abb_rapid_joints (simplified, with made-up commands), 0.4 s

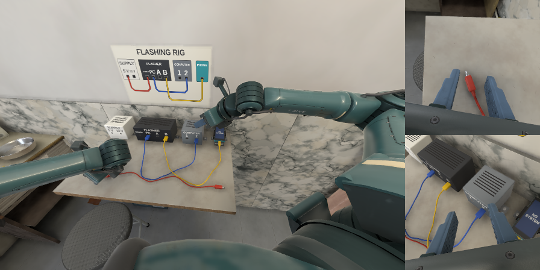R joints 96 71 -90 131 -119 57 49, 482 -215 164, 70 26 -67, 34 -94 0, 46. L joints 86 26 -101 103 -134 102 121, 522 159 36, 51 47 -72, 67 -74 0, 38. Torso joints 324. Base. Head -25 39. Camera 107 -37 438, 70 -33 -63, -43 -90 0
T_ROB_R: MoveAbsJ [95.9,71.4,-90.0,130.8,-119.3,57.3,49.2], v10, fine, tool0;
T_ROB_R: g_MoveTo 45.7;
T_ROB_L: MoveAbsJ [85.6,25.5,-100.9,102.8,-134.5,101.9,120.6], v10, fine, tool0;
T_ROB_L: g_MoveTo 37.8;
Set_torso [323.7];
Set_base [0.0,0.0,0.0];
Set_head [-25.3,39.0];

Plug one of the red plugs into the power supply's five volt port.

T_ROB_R: MoveAbsJ [95.8,71.2,-90.1,130.7,-119.3,57.3,49.2], v10, fine, tool0;
T_ROB_L: MoveAbsJ [83.2,25.3,-102.5,101.0,-137.3,99.1,121.1], v60, fine, tool0;
Set_base [0.2,0.0,0.0];
